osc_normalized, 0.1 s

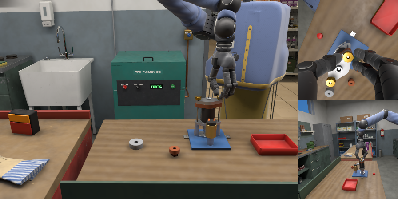R 641 85 211, 0 0 -100, 49 87 1, 24, tips 0 -26 177, 15 22 178, -15 21 177. Base. Camera 1693 437 578, -78 -53 -34, -56 83 -2

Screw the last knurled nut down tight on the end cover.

[0.002, -0.002, -0.001, 0.001, 0.000, 0.287, 0.62, 0.000, 0.009, 0.001, 0.000, 0.000, 0.000, 0.000, 0.000, 0.000, 0.000, 0.000, 0.000]
